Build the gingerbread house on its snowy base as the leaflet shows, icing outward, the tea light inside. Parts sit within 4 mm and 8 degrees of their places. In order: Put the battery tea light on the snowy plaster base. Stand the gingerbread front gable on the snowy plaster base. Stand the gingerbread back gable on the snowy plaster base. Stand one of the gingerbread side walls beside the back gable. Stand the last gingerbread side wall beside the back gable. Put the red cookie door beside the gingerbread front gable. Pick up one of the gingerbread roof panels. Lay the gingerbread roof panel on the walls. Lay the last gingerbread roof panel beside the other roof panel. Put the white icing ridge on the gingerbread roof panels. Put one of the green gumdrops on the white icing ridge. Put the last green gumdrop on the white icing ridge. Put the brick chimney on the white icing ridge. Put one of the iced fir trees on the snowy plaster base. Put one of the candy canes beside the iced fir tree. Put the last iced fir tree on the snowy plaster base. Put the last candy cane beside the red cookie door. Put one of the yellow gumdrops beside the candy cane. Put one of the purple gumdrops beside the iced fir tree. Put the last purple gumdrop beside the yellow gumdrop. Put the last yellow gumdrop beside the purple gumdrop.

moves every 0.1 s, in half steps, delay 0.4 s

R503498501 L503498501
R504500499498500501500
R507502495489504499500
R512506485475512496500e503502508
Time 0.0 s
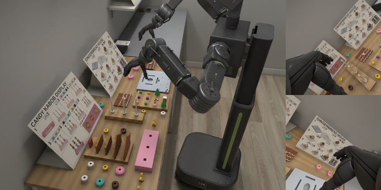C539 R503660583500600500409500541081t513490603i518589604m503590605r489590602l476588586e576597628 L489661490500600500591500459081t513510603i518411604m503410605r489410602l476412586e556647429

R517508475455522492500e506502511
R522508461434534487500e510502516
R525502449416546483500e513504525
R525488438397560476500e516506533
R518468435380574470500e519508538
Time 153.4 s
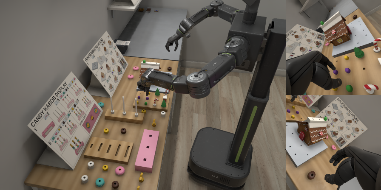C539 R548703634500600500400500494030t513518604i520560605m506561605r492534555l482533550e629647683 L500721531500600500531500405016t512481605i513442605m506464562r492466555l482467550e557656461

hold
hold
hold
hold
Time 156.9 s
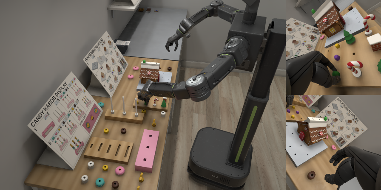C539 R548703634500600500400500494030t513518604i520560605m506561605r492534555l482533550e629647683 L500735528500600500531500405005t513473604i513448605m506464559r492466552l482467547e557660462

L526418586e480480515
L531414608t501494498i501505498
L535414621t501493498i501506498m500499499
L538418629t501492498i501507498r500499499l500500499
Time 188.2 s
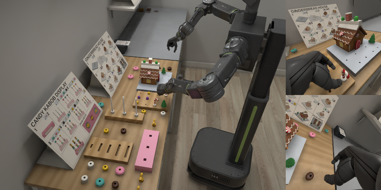C539 R547703634500600500423500564020t513517605i513562606m505536562r492534556l482533550e613638675 L529727543522587545590500456018t513482605i513439605m505464562r492466556l482467550e567654453

hold
L503502501
hold
hold
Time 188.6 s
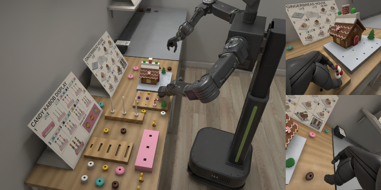C539 R547703634500600500423500564020t513517605i513562606m505536562r492534556l482533550e613638675 L531734546522587545590500456018t513482605i513439605m505464562r492466556l482467550e564658456

Lt500494500i500506500
Lt499490500i500511500
Lt500495499i500504499
Lt500490497i501509497m500500498r500500498l500500499
Lt501486496i502512496m500500497l501500498
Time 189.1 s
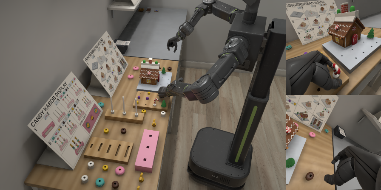C539 R547703634500600500423500564020t513517605i513562606m505536562r492534556l482533550e613638675 L531735547522587545590500456017t513481605i513440605m505464562r492466556l482467550e563658456

R503498501 Lt500489498i501509498r500500497
L502492499t499494499i500505499m500500497l501500498
L503484501t499496499i500504499r500500498l500500498
L503472501m500500497r500500498
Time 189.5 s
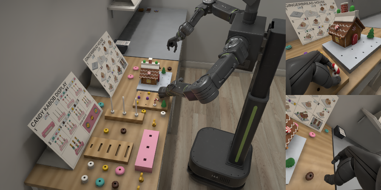C539 R547703634500600500423500564020t513517605i513562606m505536562r492534556l482533550e613638675 L531735547522587545590500456006t514474604i513448604m505464561r492466555l482467549e563659456

L503466501l500499499
L502456499r499499499l500499499
L502446499t501495499
L503440501
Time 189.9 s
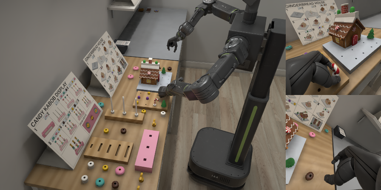C539 R548703634500600500423500564020t513517605i513562606m505536562r492534556l482533550e614638675 L531734547522587545590500456006t513474604i513448605m506463558r492466552l483467546e563658456

L503444501
L503458501
hold
L503490501
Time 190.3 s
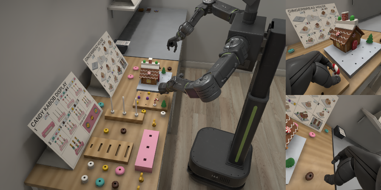C539 R547703634500600500423500564020t513517605i513562606m505536562r492534556l482533550e614638675 L531726547522587544590500456006t513474604i513448605m506463556r491466551l482466545e565655454

hold
hold
hold
B500498500
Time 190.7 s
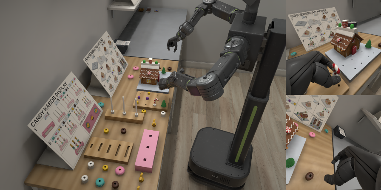C539 R548703634500600500423500564020t513517605i513562606m505536562r492534556l482533550e614638675 L531720547522587545590500456006t513474604i513448605m506463556r491466551l482466545e567652453

B499491500
B498481501
B497471501
B496462501
B494453501
B494446501
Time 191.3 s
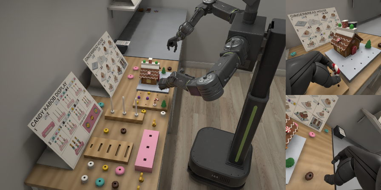C539 R548703635500600500423500564020t513517605i513562606m505536562r492534556l482533550e614638676 L531720547522587545590500456006t513474604i513448605m506463556r491466551l482466545e567652454

B493440501
B493435501
B492431502
B492429502
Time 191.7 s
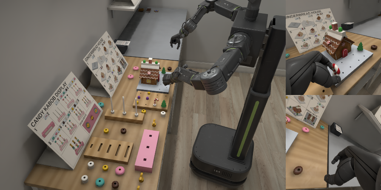C539 R556703648500600500423500564020t513517605i513562606m505536562r492534556l482533550e622638689 L539720560522587545590500456006t513474604i513448605m506463556r491466551l482466545e575652466

B492429502
B492430501
B493432501
B493435501
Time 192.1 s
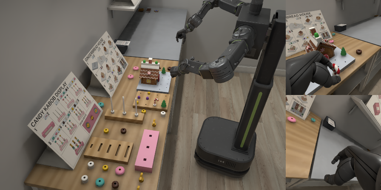C539 R569703670500600500423500563020t513517605i513562606m505536562r492534556l482533550e635638712 L553720583522587545590500457006t513474604i513448605m506463556r491466551l482466545e589652489

B494441502
B494448501
B495455501
B496463501
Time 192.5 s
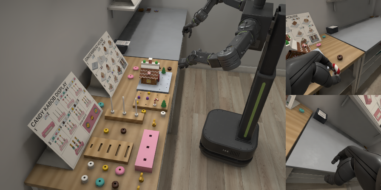C539 R584703695500600500422500563020t513517605i513562606m505536562r492534556l482533550e649638737 L568720608521587545590500457006t513474604i513448605m506463556r491466551l482466545e605652514

B497473501
L501500496 B498483500
hold
hold
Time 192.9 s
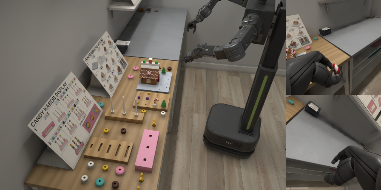C539 R595703715500600499422500563020t513517605i513562606m505536562r492534556l482533550e660638756 L580719627521587545591500457006t513474604i513448605m506463556r491466551l482466545e617652533

hold
hold
hold
hold
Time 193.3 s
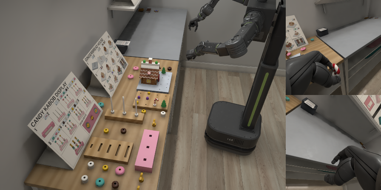C539 R599703722500600499422500563020t513517605i513562606m505536562r492534556l482533550e664638763 L584719634521587545591500458006t513474604i513448605m506463556r491466551l482466545e621652540

hold
hold
hold
L489498491500488500500
